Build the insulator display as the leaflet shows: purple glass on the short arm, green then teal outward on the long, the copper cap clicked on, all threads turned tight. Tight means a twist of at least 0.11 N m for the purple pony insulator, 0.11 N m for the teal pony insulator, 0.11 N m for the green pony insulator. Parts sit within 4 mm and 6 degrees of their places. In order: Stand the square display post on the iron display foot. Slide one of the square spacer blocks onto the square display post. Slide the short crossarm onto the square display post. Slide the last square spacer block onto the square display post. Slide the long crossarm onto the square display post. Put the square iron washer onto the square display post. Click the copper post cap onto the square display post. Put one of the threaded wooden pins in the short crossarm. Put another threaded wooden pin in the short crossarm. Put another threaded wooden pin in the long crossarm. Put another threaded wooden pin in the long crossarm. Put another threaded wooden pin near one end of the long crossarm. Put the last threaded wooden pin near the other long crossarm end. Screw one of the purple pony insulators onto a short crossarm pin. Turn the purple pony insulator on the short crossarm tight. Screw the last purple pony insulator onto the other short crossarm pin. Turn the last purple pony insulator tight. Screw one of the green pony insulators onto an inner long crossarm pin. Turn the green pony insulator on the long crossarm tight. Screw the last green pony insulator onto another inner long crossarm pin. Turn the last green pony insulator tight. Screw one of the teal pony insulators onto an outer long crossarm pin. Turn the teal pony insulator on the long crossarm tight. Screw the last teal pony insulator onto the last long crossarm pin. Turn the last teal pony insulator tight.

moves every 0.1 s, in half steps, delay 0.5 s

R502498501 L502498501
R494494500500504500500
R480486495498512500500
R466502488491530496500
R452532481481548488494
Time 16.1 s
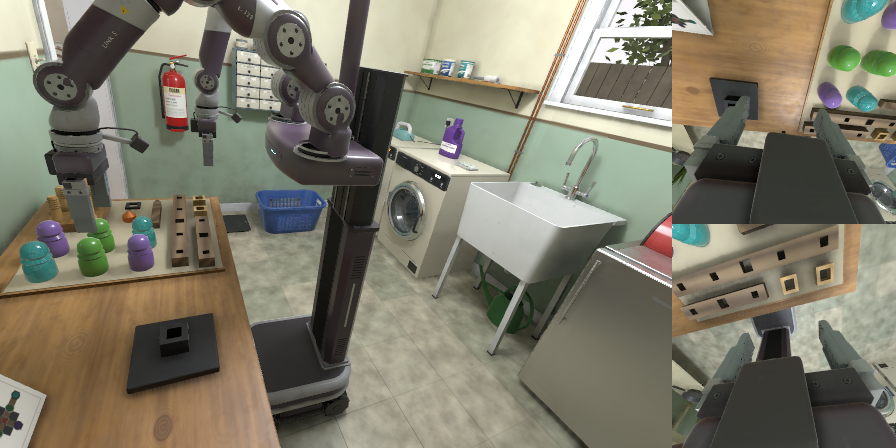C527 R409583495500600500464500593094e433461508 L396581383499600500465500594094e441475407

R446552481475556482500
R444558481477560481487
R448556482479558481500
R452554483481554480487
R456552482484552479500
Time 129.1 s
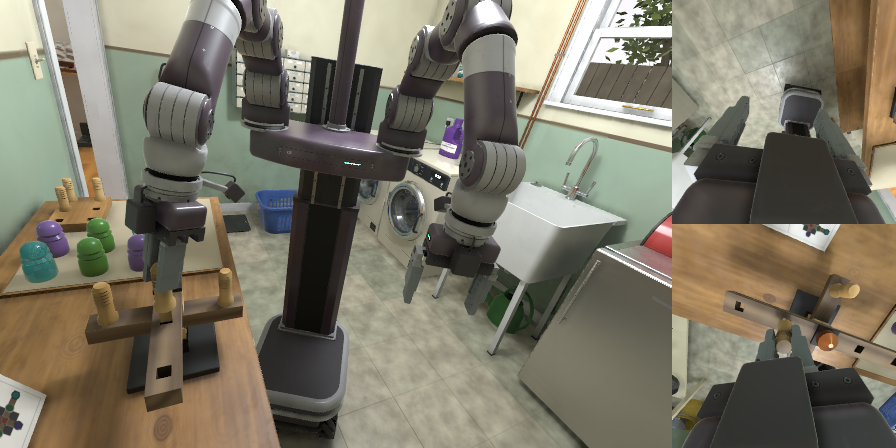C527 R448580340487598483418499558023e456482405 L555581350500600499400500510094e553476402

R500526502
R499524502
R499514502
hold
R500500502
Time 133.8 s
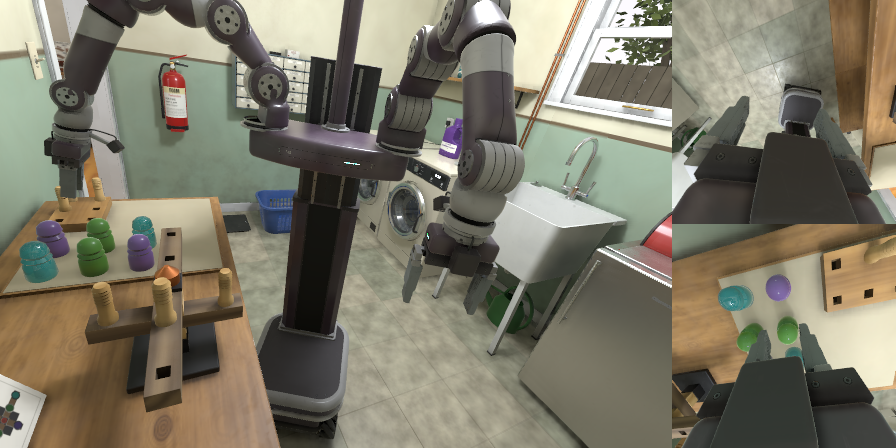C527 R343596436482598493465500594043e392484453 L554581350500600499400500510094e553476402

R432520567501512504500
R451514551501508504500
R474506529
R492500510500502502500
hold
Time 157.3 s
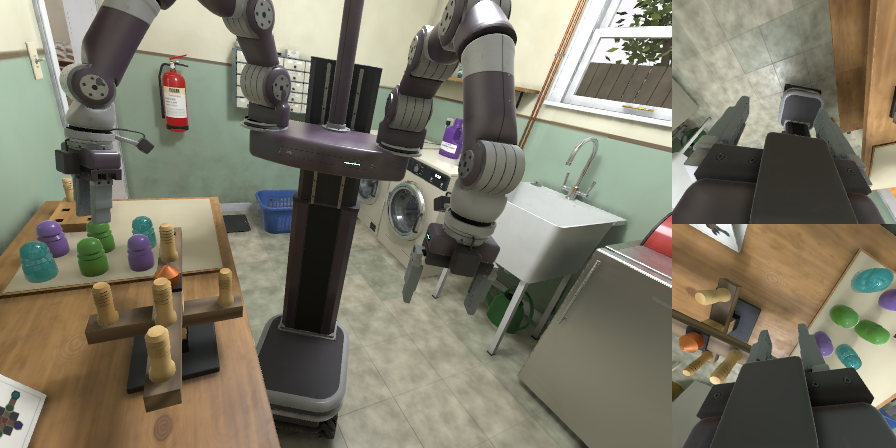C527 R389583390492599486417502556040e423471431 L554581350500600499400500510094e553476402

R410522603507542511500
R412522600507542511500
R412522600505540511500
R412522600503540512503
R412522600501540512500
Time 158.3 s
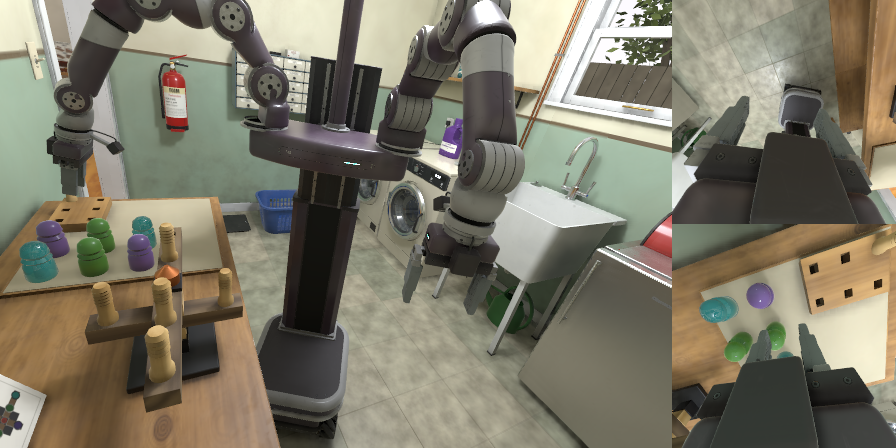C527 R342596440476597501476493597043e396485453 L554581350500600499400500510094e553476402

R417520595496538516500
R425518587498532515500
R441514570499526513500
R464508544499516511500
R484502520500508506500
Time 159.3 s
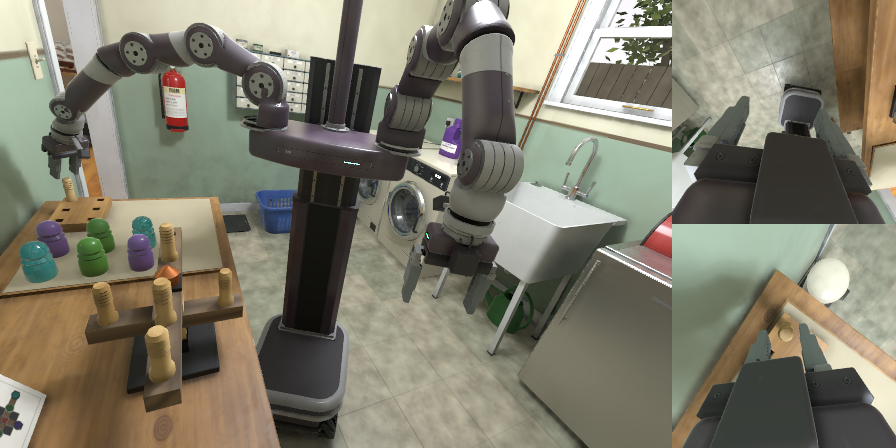C527 R303606481463592515534499594043e381512473 L554581350500600499400500510094e553476401

R499520502
R499544502498500500500
R500550502
R500542502
R502524501
hold
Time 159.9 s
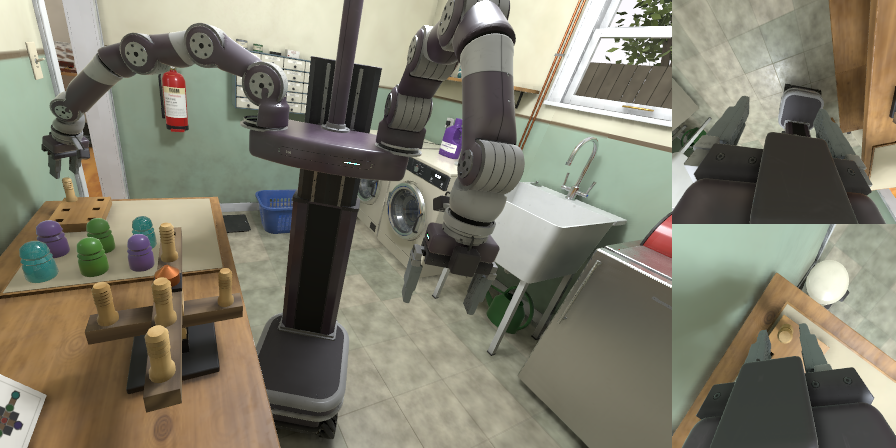C527 R303608482462591515534499594043e381514473 L554581350500600499400500510094e553476401

R502496501
hold
hold
hold
hold
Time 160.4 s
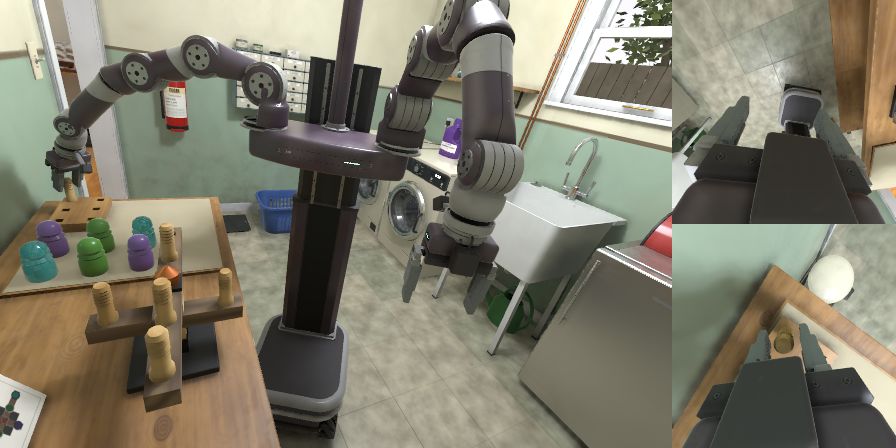C527 R303618482462591514534499594043e380523474 L554581350500600499400500510094e553476401

hold
R505496503
hold
R502498501
hold
R502498501500500500460
R502496501500500500460
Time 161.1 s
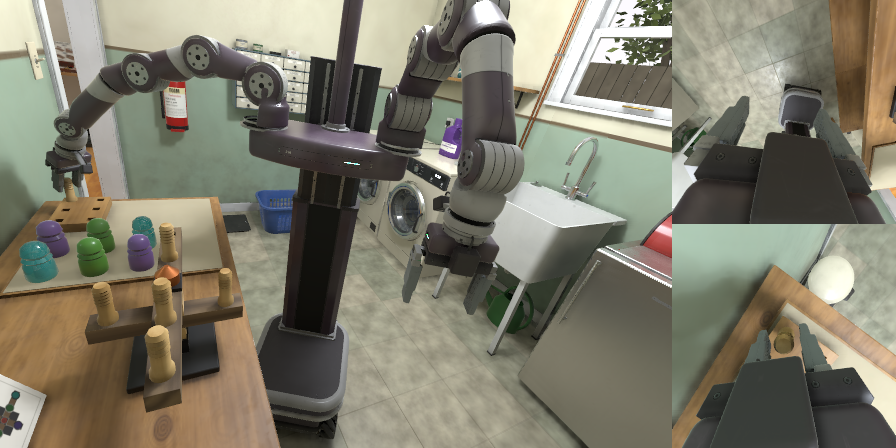C527 R303617482462591514534499594043e380522474 L554581350500600499400500510094e553476401

R502496501498500500460
R502498501498500500490
R502482501500500500490
R502452501500500500490
R503430503
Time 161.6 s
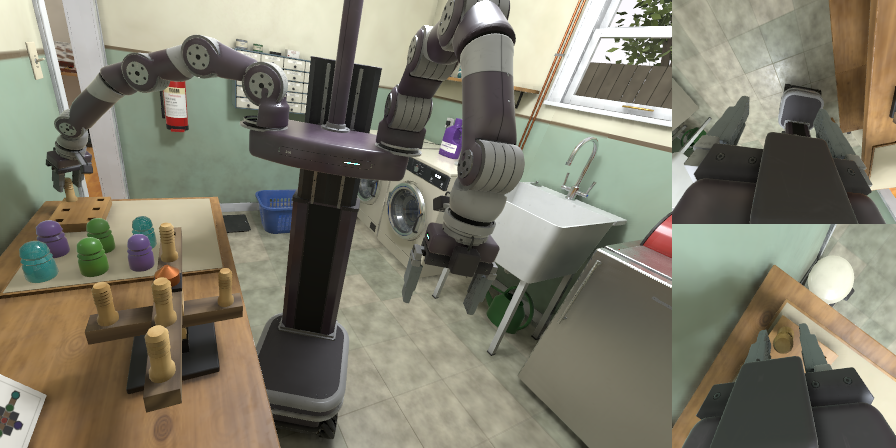C527 R303617482462591514534499594028e380522474 L554581350500600499400500510094e553476401

R503422503
R518426483
R543436450
R568446425502500500500
R581458414
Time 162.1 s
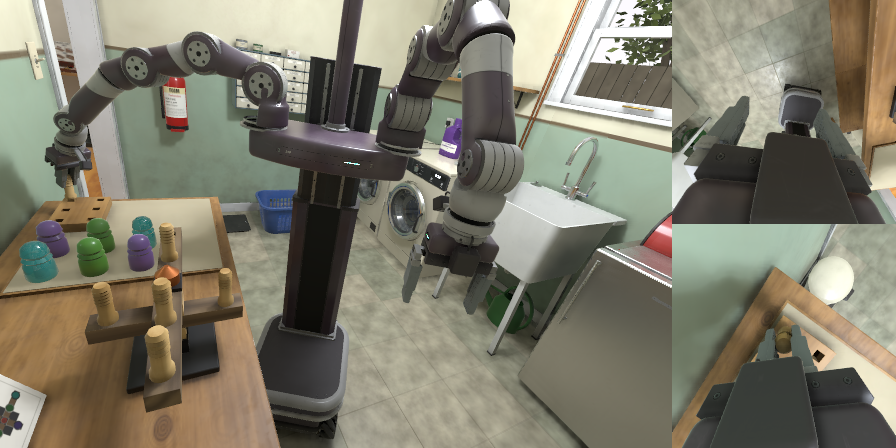C527 R303609482461591514534500594022e381514474 L554581350500600499400500510094e553476401

R587464410
R590468414
R593472417
R595474416500502498500
R599474417
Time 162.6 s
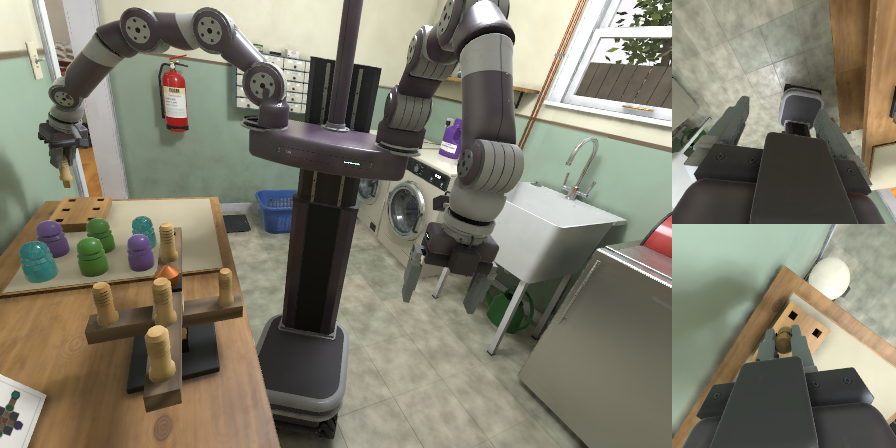C527 R316593467461591514534500594022e390493465 L554581350500600499400500510094e553476401

R602474421
R605474424
R605476426
R606478430
R611480433
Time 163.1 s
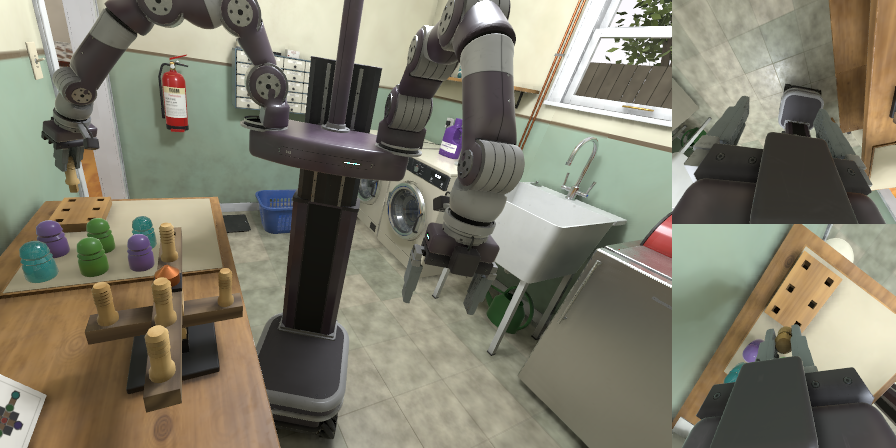C527 R338585446461591515534500594022e408481454 L554581350500600499400500510094e553476402

R612482435
R614482436
R615484440
R616486446e549482475 Le500504500
R617490450e546482470 Le500506500
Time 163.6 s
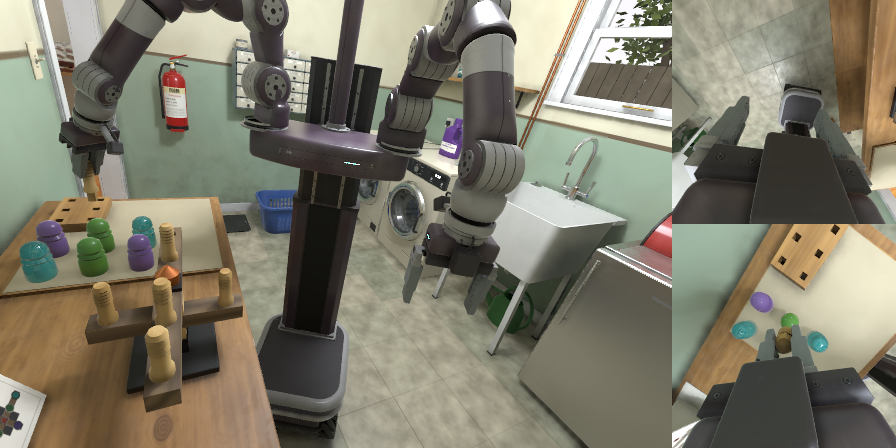C527 R370578424461591515534500594022e427474446 L554581350500600499400500510094e553476402

R617494450e545484466 Le500504500
R601502460
R580512472
R550514485
R521506495
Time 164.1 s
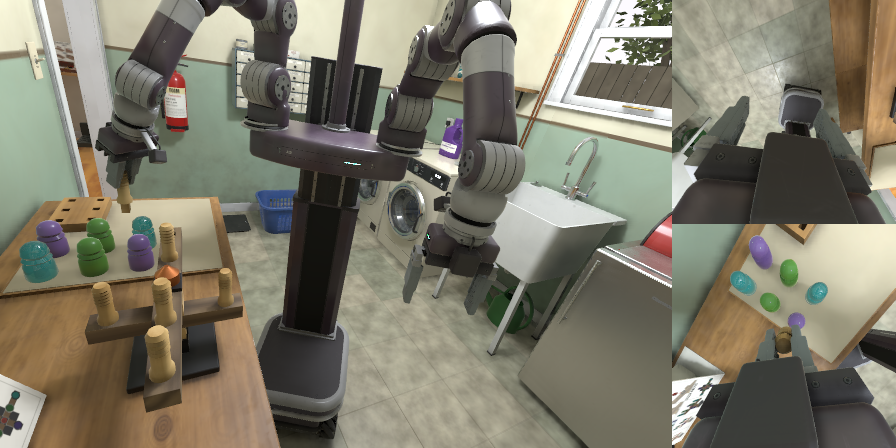C527 R402574408460591514534500594022e442469441 L555581350500600499400500510094e553476402

hold
hold
hold
hold
R503506505498500499500
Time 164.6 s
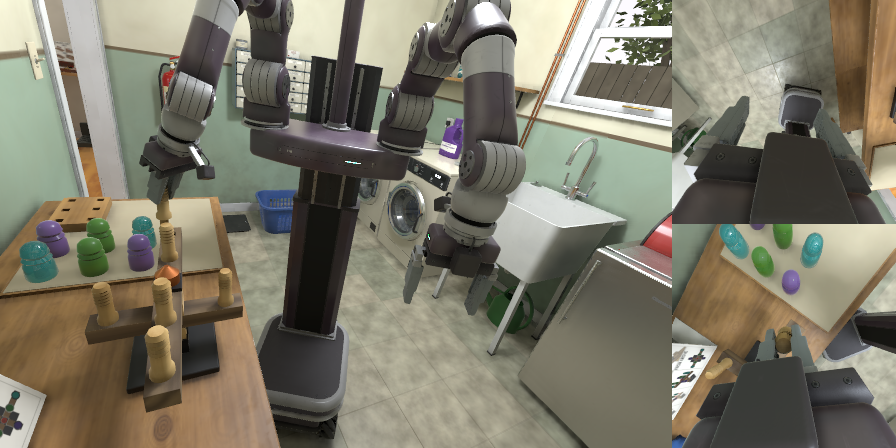C527 R420576401461591514534500594022e450469436 L555581350500600499400500510094e553476402

R507516511497500497500
R504522509497500497500
R501522504
R500514502
hold
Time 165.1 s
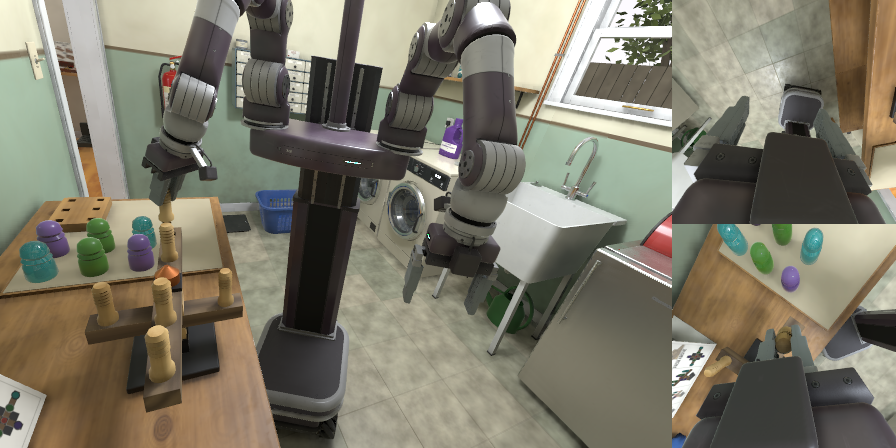C527 R420577401462591514534500594022e450469436 L555581350500600499400500510094e553476402

hold
hold
hold
R499498502
hold
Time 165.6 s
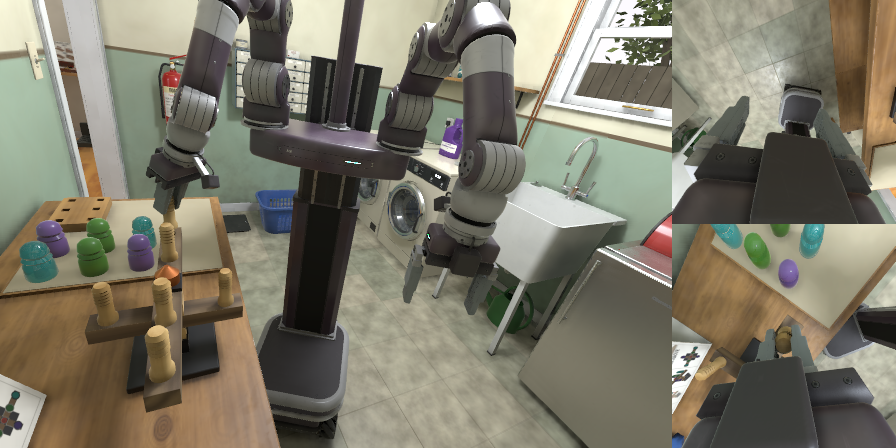C527 R421581402463592513535501594022e449472435 L555581350500600499400500510094e553476402

R499498502
R499498502
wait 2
R500512502
R500526502
R499524502
R499514502
R500506502
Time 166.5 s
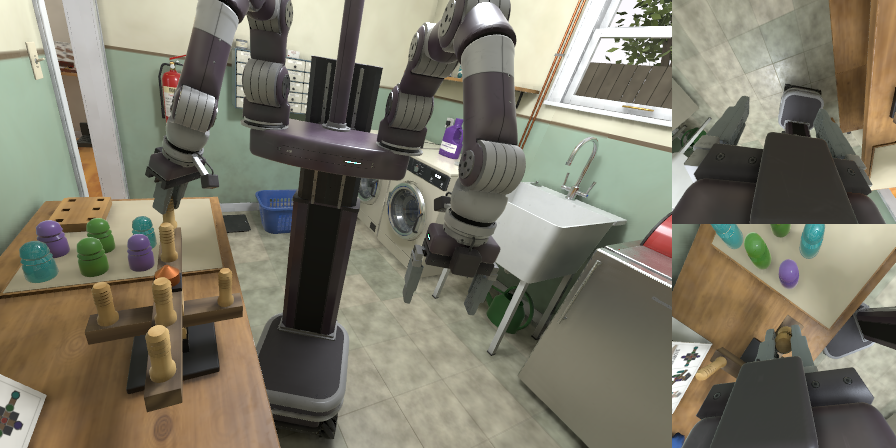C527 R420581402464592513534501594022e449471435 L555581350500600499400500510094e553476402

hold
hold
hold
R500500502500500500517
hold
